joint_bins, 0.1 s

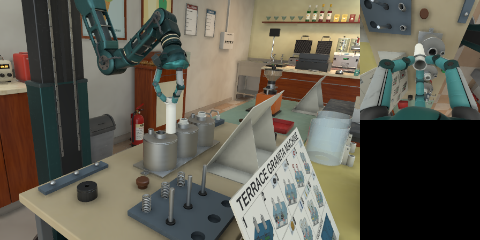R joints -3 18 113 -19 -95 -157, 501 -13 1073, 0 0 -100, -89 46 0, 26, tips 0 -21 152, 19 11 153, -18 11 152. Torso joints 839. Base. Camera 949 -687 1246, -50 82 -29, 84 53 5

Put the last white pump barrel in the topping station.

124 122 139 126 123 128 20 128 128 128 128 128 128 128 128 128 128 128 128 128
